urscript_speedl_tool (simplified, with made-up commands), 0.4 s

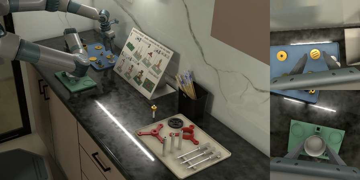R -359 1095 1973, -1 100 0, 60 0 -80, 90. L -154 1088 2289, 14 99 10, 60 0 -80, 69. Base. Camera 1140, 1 52 85, 100 -1 0

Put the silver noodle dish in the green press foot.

right: speedl(in_tool([0.000, 0.000, 0.017, 0.00, 0.00, 0.00]), a=5)
right: rq_move(95)
left: speedl(in_tool([0.000, 0.000, 0.000, 0.00, 0.00, 0.00]), a=5)
left: rq_move(118)
set_base([0.000, 0.000, 0.000])
